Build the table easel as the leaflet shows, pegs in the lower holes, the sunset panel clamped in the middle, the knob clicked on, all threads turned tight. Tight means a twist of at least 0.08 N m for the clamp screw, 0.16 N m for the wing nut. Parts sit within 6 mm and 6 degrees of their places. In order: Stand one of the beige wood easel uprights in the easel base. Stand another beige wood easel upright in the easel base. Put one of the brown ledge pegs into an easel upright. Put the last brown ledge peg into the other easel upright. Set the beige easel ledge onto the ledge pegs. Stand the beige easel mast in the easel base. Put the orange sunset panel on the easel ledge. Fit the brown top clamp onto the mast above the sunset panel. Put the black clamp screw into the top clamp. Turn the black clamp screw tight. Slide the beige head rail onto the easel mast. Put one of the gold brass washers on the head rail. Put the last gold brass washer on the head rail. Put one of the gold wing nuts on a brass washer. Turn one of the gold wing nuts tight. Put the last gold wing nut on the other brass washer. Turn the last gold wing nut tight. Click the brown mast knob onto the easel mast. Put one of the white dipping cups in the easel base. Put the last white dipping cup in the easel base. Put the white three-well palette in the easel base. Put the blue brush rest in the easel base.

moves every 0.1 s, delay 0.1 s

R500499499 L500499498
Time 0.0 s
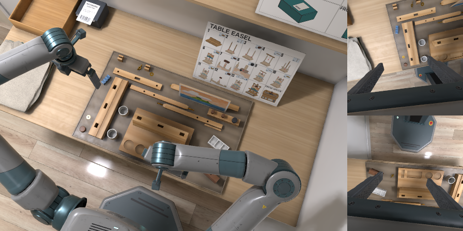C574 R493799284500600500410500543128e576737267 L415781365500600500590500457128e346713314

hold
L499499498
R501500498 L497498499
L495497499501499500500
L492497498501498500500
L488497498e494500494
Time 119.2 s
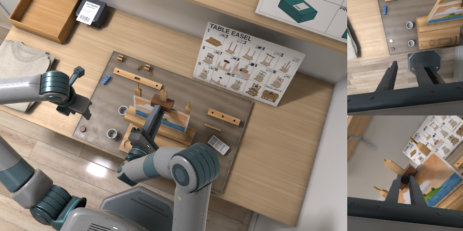C574 R487788338535523591538585464023e514704272 L419776328500600500593500463044e337725318

R501500499523515559500
R501499499526517565500
R501499499526517567500
R500499499527518567500e540553529
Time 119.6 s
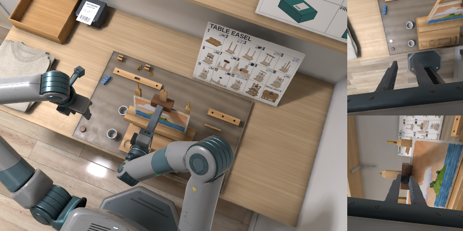C574 R488788338535523591476596485023e524713279 L419776329500600500593500463044e337725318

R500499499526517566500
R501499499526517564500e530552523
R502499499525516562500e522541517
R501499498525516562500e514528511
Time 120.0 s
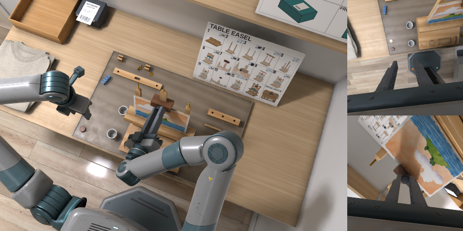C574 R487788338535524591418554517023e536729287 L419776329500600500593500463044e337725318

R501499498525516563500e508516506
R501499498526517565500e504508503
R501499499526517566500e502503501
R500499499526517567500e501501500
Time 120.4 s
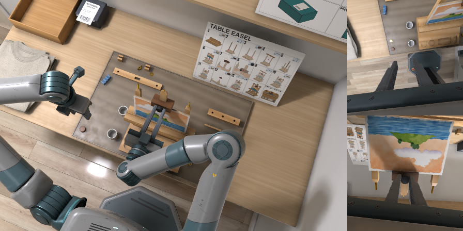C574 R488788338535523591410483539023e539736290 L419776328500600500593500463044e337725318

R500499499526517567500e501499499
R500499498527517568500e501500500
R501499498527517568500e501500499
R501499498527517568500e501501500
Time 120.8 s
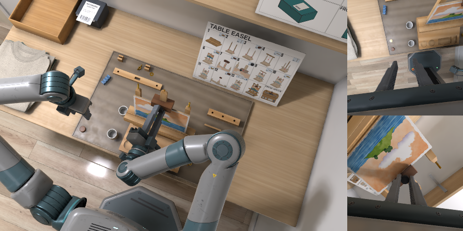C574 R487788338535523591457418538023e539736290 L419776328500600500593500463044e337725318

R501499499527517568500e501501500
R500499499527518568500e500501501
R500499499527518568500e500500500
R500499498527517568500e500500500
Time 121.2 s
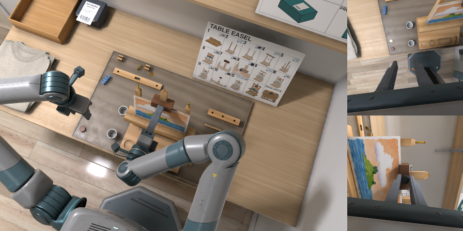C574 R488788338535523591532406512023e539736290 L419776328500600500593500463044e337725318

R500499498527517568500e501500500
R501499498527517568500e501500500
R501499498527517568500e501500500
R501499499527518568500e501500500
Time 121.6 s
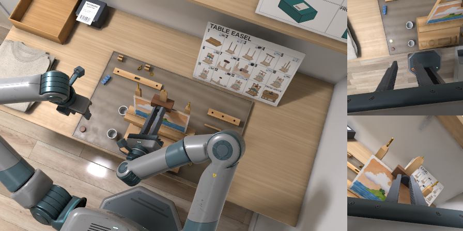C574 R488788338535523591587455478023e539736290 L419776328500600500593500463044e337725318

R500499499527518568500e500501501
R500499499526518568500e500500500
R500499498521514555500e501500500
R500499498514509535500
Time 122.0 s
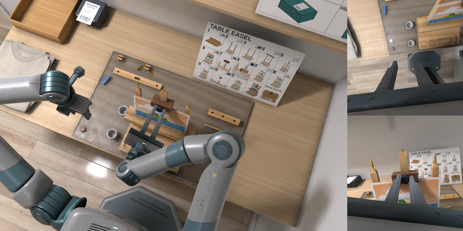C574 R487788338535523591585533459023e539736290 L419776328500600500593500463044e337725318

hold
hold
hold
hold
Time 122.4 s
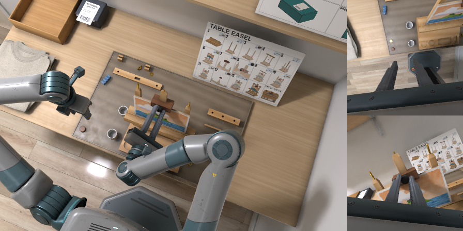C574 R487788338535523591573554458023e539737290 L419776328500600500593500463044e337725318

R501499499500500501511
hold
hold
hold
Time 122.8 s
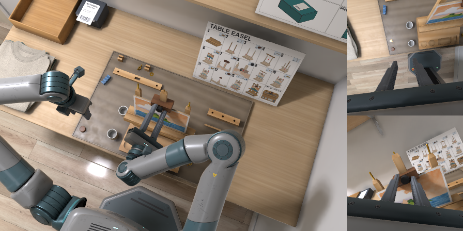C574 R488788338535523591573554458034e539737290 L419776328500600500593500463044e337725318

R500499498498499495500
R500499498492494477500e489477491
R500499498484489458500
R500499498478485444500e472448478
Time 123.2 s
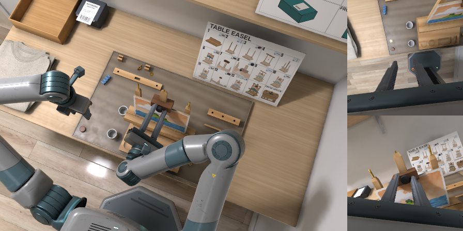C574 R488789338535523591580543458034e538735290 L419776329500600500593500463044e337725318

R500499498475484438500
R501499498474484435500e463448473
R502499498474484435500
R501499498474483435500e458455470
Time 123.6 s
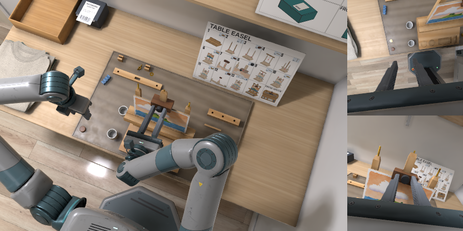C574 R487789338535523591592471472034e528719282 L419776328500600500593500463044e337725318

R501499498474483435500
R501499498474483435500e454462469
R501499498474484434500
R501499498474484434500e450471468
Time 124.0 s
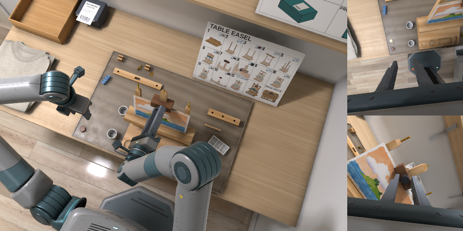C574 R487789338535523591550413503034e515705273 L419776328500600500593500463044e337725318

R501499498474484435500
R501499498474484437500e471486481
R501499498475485439500e489494493
R501499498476485440500e500500500
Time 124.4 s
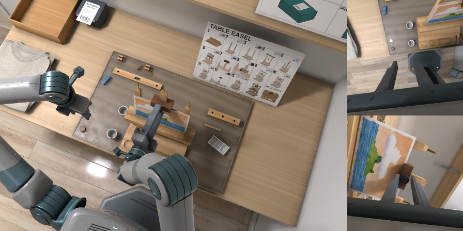C574 R487788338535523591478408532034e500697264 L419776328500600500593500463044e337725318

R501499499476485440500e502501501
R501499499476485440500e503501502
R500499499477485440500e498500500
R500499498477484440500e498500500
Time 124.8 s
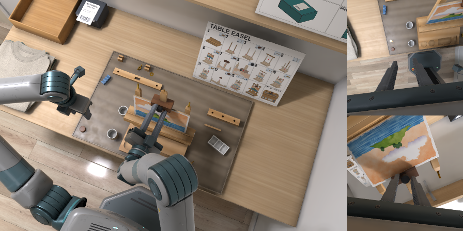C574 R488788338535523591423453542034e500697263 L419776329500600500593500463044e337725318

R500499498477484440500e500501501
R500499498476485440500e500500500
R501499499476485440500e501501502
R501499499477485440500e502501502
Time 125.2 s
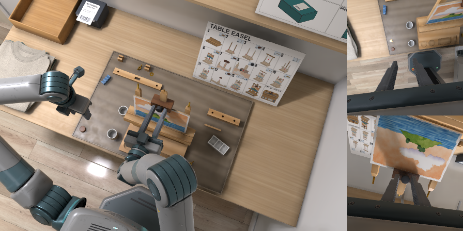C574 R488788338535523591407522530034e499697263 L419776328500600500593500463044e337725318

R500499499477485441500e500501502
R500500498477485441500e500501501
R500499498477485440500e502501502
R501499498477485440500e498500500
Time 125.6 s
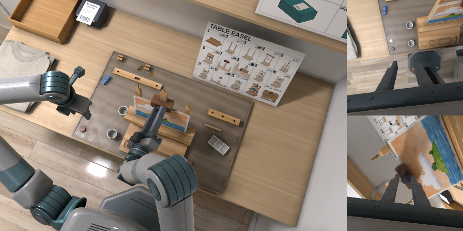C574 R487788338535523591439579503034e499697263 L419776328500600500593500463044e337725318

R501499498477485440500e499500501
R501499499477485440500e500500502
R500499499476484440500e503501503
R500499499476484440500e502501502
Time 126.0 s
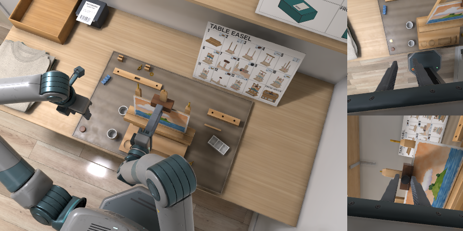C574 R488788338535523591502597475034e499697263 L419776328500600500593500463044e337725318

R501499498478486445500e500501501
R500500498483489456500e502503503
R500500498489492470500e505504505
R500499498494495482500
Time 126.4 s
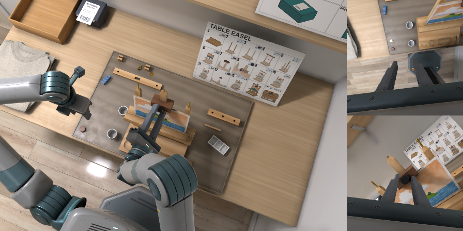C574 R487789338535524591558571459034e499697263 L419776328500600500593500463044e337725318

hold
R501499498499499496500
R500499498
hold
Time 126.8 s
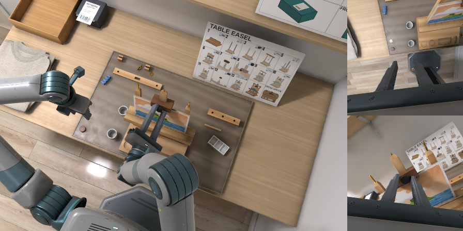C574 R487789338535523591567562459034e500697264 L419776328500600500593500463044e337725318

R500499499500500500466
hold
hold
hold
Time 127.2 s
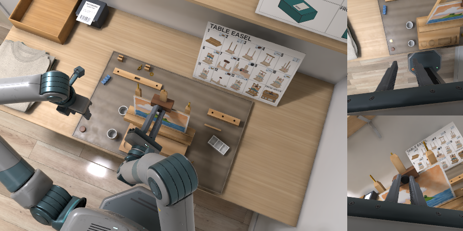C574 R487789338535523591567562459023e500697264 L419776328500600500593500463044e337725318

R501499498503502508500
R501499498511507527500
R501499498518512546500
R501500499523515560500
R501499499526517565500
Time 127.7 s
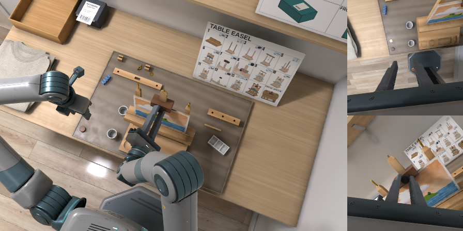C574 R487789337535523591548578461023e505699267 L419776328500600500593500463044e337725318

R501499499526517567500
R501499498527517567500
R501499498527517567500e546547531
R501499499527517567500
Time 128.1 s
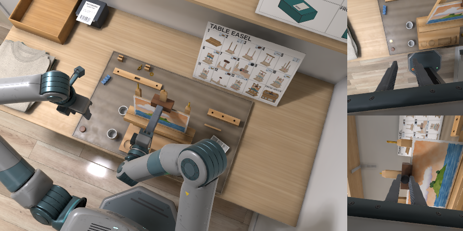C574 R487789338535524591476596484023e521710276 L419776329500600500593500463044e337725318

R501499499526517567500
R501500499526517567500
R501500498525517565500e525544520
R501500498525517563500e513526512
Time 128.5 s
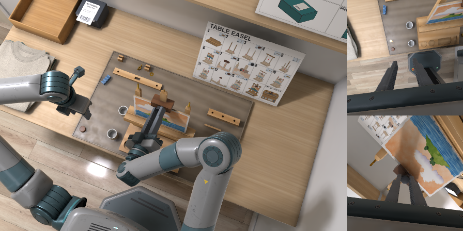C574 R487788338535523591417553518023e534726285 L419776329500600500593500463044e337725318

R500500498524516562500e505510505
R500500498524516561500e502504502
R500500498524515561500e502503501
R500500499524515561500e502502500
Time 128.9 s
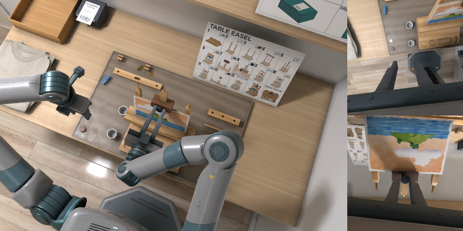C574 R487788338535523591410482540023e537732289 L419776328500600500593500463044e337725318

R500500499524515562500e503502500
R500500499523515562500e503502500
R500500498523515562500e503502500
R500500498524515561500e500498499
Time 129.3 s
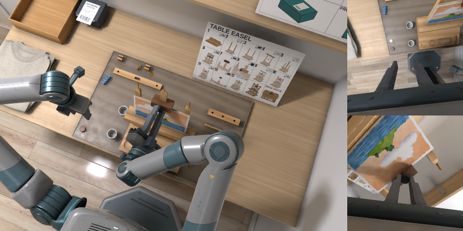C574 R488788338535523591451421539023e537733289 L419776328500600500593500463044e337725318

R500500498524515561500e500498499
R500500498524515561500e500499499
R500500498524515562500e502502500
R500500499524515562500e503503501
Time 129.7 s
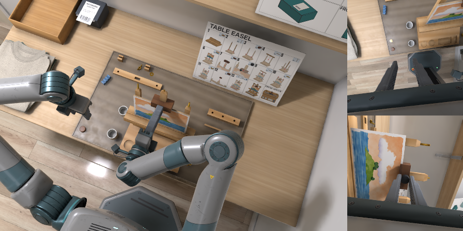C574 R488788338535523591519403517023e537733289 L419776328500600500593500463044e337725318

R500499499524515562500e503504501
R500499499523515561500e504504501
R500499498524515561500e506511504
R500499498524516563500e505511504
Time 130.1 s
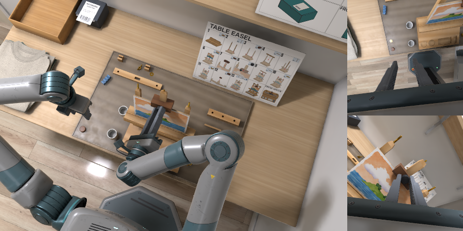C574 R487789338535523591576437487023e538733289 L419776328500600500593500463044e337725318

R500499498525517565500e503508503
R501499499526517566500e502503501
R501499499526517566500e501501500
R501499498521514552500e500501500
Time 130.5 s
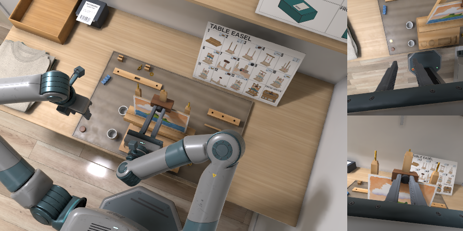C574 R487789338535523591593507463023e539736290 L419776328500600500593500463044e337725318

R500499498513509533500
hold
hold
hold
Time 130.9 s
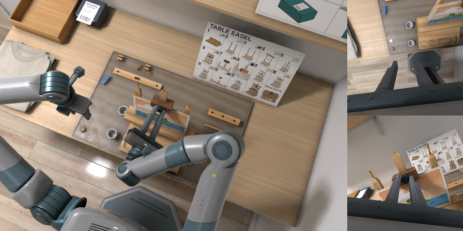C574 R487789338535523591574553458023e539736290 L419776328500600500593500463044e337725318

hold
R501499498500500500511
hold
hold
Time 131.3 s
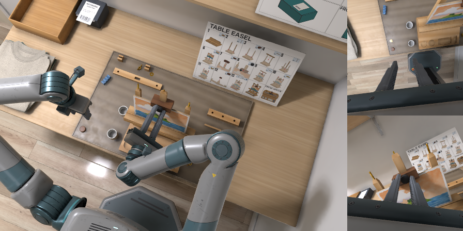C574 R487789338535523591573554458034e539737290 L419776328500600500593500463044e337725318

hold
R500499499498498494500
R500499499491493476500e489476491
R500499499483488456500
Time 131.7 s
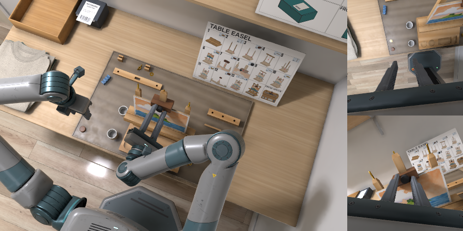C574 R487789338535523591575551458034e539736290 L419776328500600500593500463044e337725318

R500498498478485442500e471448478
R500499498475484437500
R501499498474484435500e463449473
R501499498474484435500
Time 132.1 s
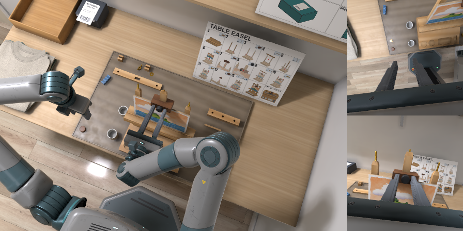C574 R487789338535523591594488467034e531722284 L419776328500600500593500463044e337725318

R502499498474484435500e457455470
R501499498474484435500
R501499498474484435500e453463469
R501499498474483435500
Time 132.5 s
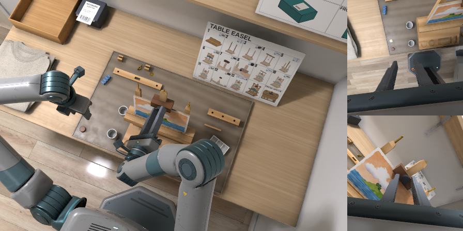C574 R487789338535523591563422495034e517708275 L419776328500600500593500463044e337725318

R501499498475484437500e452472469
R501499498475485438500e462480476
R501499498476485440500e472487482
R501499499476485440500e487494492
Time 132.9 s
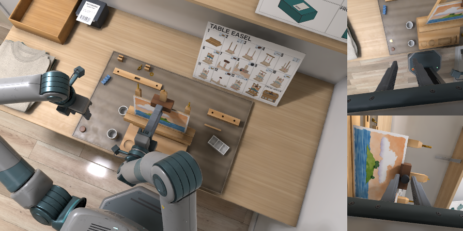C574 R487789338535523591496403525034e502698266 L419776328500600500593500463044e337725318

R501499499476485441500e497499498
R501499499476485441500e504502503
R500499498477485441500e502501502
R500499498477485440500e501501502
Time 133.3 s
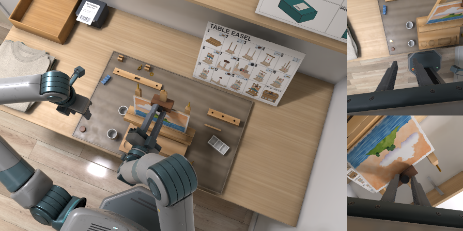C574 R487789338535523591435436541034e499697263 L419776328500600500593500463044e337725318

R500499498477485440500e497500499
R500499498477485440500e499500500
R501499499476485440500e502501501
R501499499476485440500e506502504
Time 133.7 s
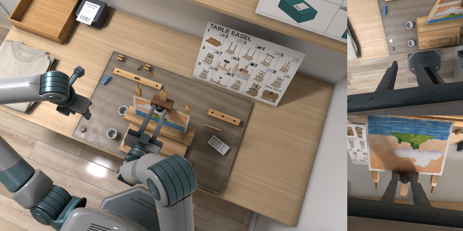C574 R487788338535523591407502536034e499697263 L419776328500600500593500463044e337725318

R501499499476485440500e501501501
R501499498477484440500e499501501
R500499498477484440500e498501501
R500499498477485440500e499501501
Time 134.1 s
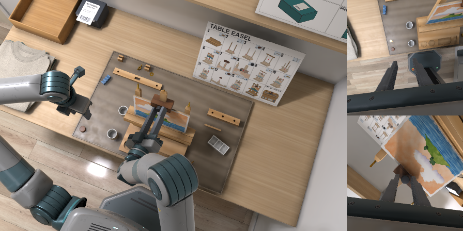C574 R487789338535523591426567511034e500697263 L419776328500600500593500463044e337725318

R500499498477485440500e501502502
R501499499477485440500e503502503
R501499499477485440500e500500501
R501499499477485440500e499500501
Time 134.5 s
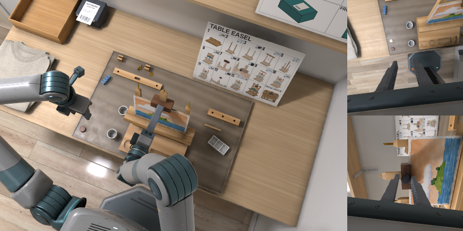C574 R487788338535523591484597482034e500697263 L419776328500600500593500463044e337725318

R500499498477485440500e501501502
R500499498478486444500e497499500
R501500499482488455500e500501501
R501500500488492468500e502502504
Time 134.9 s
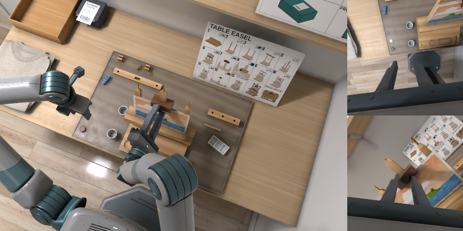C574 R487789338535523591548579461034e500697264 L419776328500600500593500463044e337725318

R501499499493495481500
hold
hold
hold
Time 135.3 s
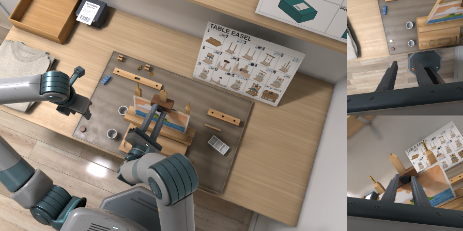C574 R488789338535523591566563459034e500697264 L419776329500600500593500463044e337725318

hold
R500499499500500500466
hold
hold
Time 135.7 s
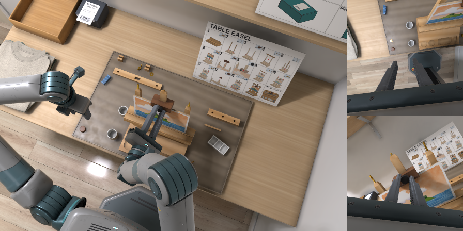C574 R487788338535523591566562459023e500697264 L419776328500600500593500463044e337725318

hold
R501500498502501506500
R501500498510506525500
R501500498517511544500
R501500499523515559500
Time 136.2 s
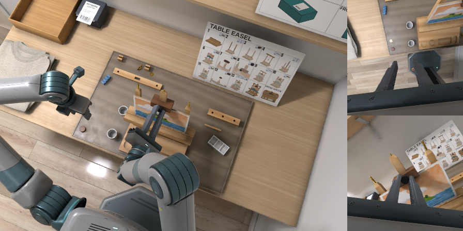C574 R487788338535523591561568459022e502698265 L419776328500600500593500463044e337725318

R501500499525516565500
R501499499526517567500
R501499498526517567500
R501499499526517568500
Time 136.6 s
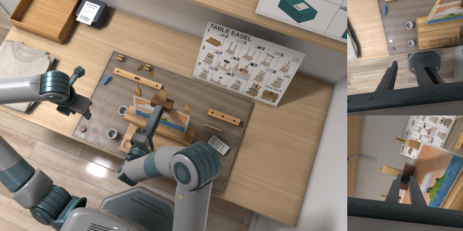C574 R487789338535523591497597477022e516706274 L419776329500600500593500463044e337725318

R501499499526517568500
R501499499527518568500e541554529
R501499499527518567500
R501500498526517565500e527548522
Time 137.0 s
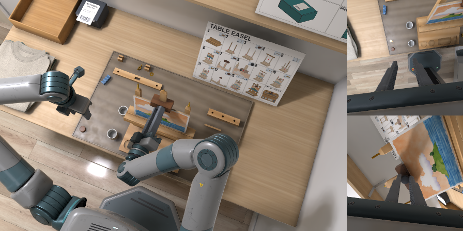C574 R487789338535524591429570509022e531721283 L419776328500600500593500463044e337725318

R501499498525516563500e517531513
R501499498525516561500e508516507
R500499498524516561500e501503501
R500499499524516561500e500499500
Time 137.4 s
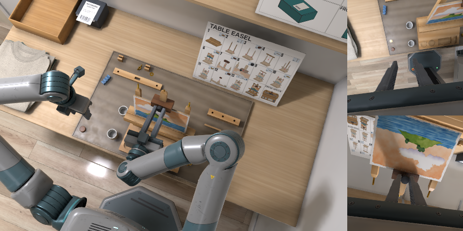C574 R488789338535523591406502535022e537733289 L419776329500600500593500463044e337725318

R500499499524515561500e500498499
R501499499524515561500e502501500
R501499498524516561500e502503501
R501499498524516562500e503505501
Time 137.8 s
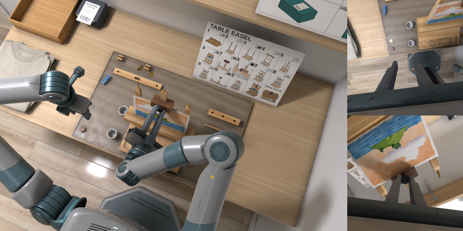C574 R487789338535523591442429540022e537733289 L419776328500600500593500463044e337725318

R500499498524516562500e502504501
R500499498524516561500e500499500
R500500498524516561500e499499500
R500500498524515561500e500498499
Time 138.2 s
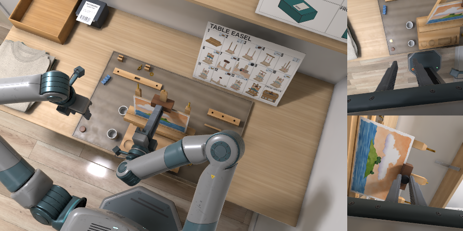C574 R488788338535523591500403525022e538733289 L419776328500600500593500463044e337725318

R501500499525515561500e502502500
R501500499524515562500e503503500
R501500499524516562500e503504501
R500500498523516562500e502504502
